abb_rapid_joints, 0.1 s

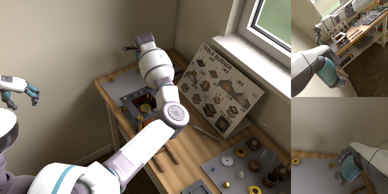R joints 101 33 -66 63 62 -62 17, 991 -240 124, -1 1 -100, 98 19 -1, 36, tips 21 30 153, 33 86 154, 9 86 154. L joints 121 74 -83 137 97 -60 4, 501 178 256, 1 0 -100, -50 86 -1, 58, tips 21 -19 153, 30 -97 154, 6 -97 155. Torso joints 453. Base. Camera -123 -447 1100, 66 10 -75, 15 -99 0
T_ROB_R: MoveAbsJ [100.6,33.5,-66.0,63.5,62.3,-62.4,16.7], vmax, fine, tool0;
T_ROB_R: g_MoveTo 35.7;
T_ROB_R: Set_thumb [21.2,29.8,153.0];
T_ROB_R: Set_index [33.4,85.9,154.2];
T_ROB_R: Set_middle [9.2,85.9,154.2];
T_ROB_L: MoveAbsJ [121.3,74.5,-82.9,137.0,97.2,-60.0,3.9], vmax, fine, tool0;
T_ROB_L: g_MoveTo 57.9;
T_ROB_L: Set_thumb [21.5,-19.0,153.3];
T_ROB_L: Set_index [29.8,-97.4,154.4];
T_ROB_L: Set_middle [6.0,-97.2,154.6];
Set_torso [452.7];
Set_base [0.0,0.0,0.0];

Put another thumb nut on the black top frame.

T_ROB_R: MoveAbsJ [100.1,27.6,-64.8,51.1,65.7,-57.1,3.9], vmax, fine, tool0;
T_ROB_R: Set_thumb [21.4,29.8,152.9];
T_ROB_R: Set_middle [8.5,85.6,154.2];
T_ROB_L: MoveAbsJ [121.2,74.5,-82.9,137.0,97.3,-59.9,3.9], vmax, fine, tool0;
T_ROB_L: g_MoveTo 57.7;
T_ROB_L: Set_thumb [21.6,-19.0,153.3];
T_ROB_L: Set_index [30.3,-97.7,154.8];
T_ROB_L: Set_middle [6.0,-96.9,154.1];
